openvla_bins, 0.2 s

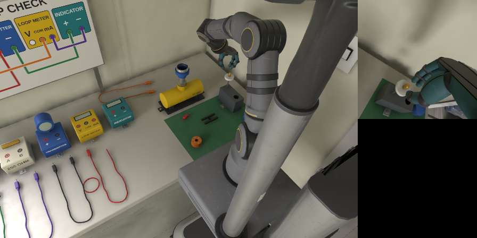R 197 -218 1079, -1 64 77, 96 -21 19, 19, tips 13 24 103, 17 55 105, 3 56 105. Base. Camera 882, 0 -64 -77

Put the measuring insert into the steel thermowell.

134 129 130 129 126 125 78 128 128 128 128 129 128 128 129 128 128 128 128
